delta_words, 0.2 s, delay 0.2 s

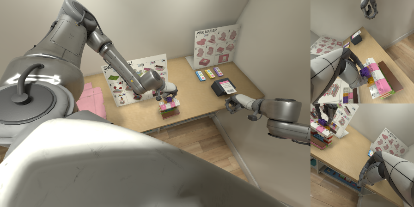R 424 557 268, 0 100 0, -25 0 97, 0, tips 19 46 122, 19 59 123, 7 47 73, -11 45 66. L 88 585 359, 1 100 0, -93 1 -36, 14, tips 15 -30 134, 18 -71 135, 7 -49 67, -11 -47 60. Base. Head 24 61. Camera 719, 0 88 48, 100 0 0

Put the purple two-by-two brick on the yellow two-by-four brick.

R right 0t500503499i501499500m500500500r500500501 L left 2 down 2 away 3 close 14t504473491i503527490m500500500r500500500 B500500500 E500500
